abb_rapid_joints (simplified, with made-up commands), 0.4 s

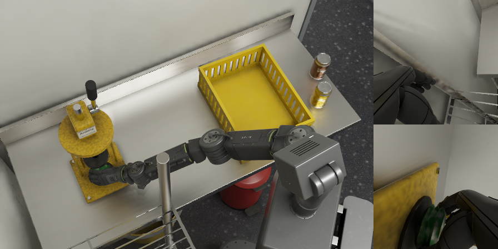R joints 54 6 -76 38 -11 -25 17, 725 -89 940, 64 -48 -60, 60 80 0, 58, tips 13 7 105, 17 78 106, 3 77 105, -11 73 102, -23 74 91. L joints 63 68 -53 94 67 -68 23, 575 395 1192, 0 0 -100, -100 0 0, 81, tips 13 10 103, 18 -89 104, 3 -90 105, -11 -90 102, -24 -88 86. Torso joints 897. Camera 234 460 2556, 14 -46 -88, -95 -31 1
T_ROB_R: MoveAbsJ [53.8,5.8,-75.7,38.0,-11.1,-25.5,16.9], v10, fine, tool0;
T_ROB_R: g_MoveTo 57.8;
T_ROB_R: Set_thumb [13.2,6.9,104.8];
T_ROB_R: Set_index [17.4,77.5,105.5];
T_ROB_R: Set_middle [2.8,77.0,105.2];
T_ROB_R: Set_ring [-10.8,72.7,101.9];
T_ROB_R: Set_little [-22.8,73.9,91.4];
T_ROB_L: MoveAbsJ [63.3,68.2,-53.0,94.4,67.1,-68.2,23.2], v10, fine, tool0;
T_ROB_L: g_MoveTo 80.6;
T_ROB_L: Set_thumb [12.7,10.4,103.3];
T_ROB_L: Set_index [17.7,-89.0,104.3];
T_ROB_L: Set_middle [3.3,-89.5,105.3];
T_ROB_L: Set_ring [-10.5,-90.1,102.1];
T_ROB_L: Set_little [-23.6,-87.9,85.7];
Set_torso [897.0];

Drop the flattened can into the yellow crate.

T_ROB_R: MoveAbsJ [51.1,13.9,-78.1,65.4,-9.0,-44.6,15.7], v300, fine, tool0;
T_ROB_R: g_MoveTo 42.9;
T_ROB_R: Set_thumb [14.0,25.9,102.7];
T_ROB_R: Set_index [16.9,64.7,105.8];
T_ROB_R: Set_middle [3.3,68.6,104.4];
T_ROB_R: Set_ring [-10.6,72.0,101.9];
T_ROB_R: Set_little [-22.9,74.0,91.4];
T_ROB_L: MoveAbsJ [63.3,68.3,-53.0,94.4,67.1,-68.2,23.2], v10, fine, tool0;
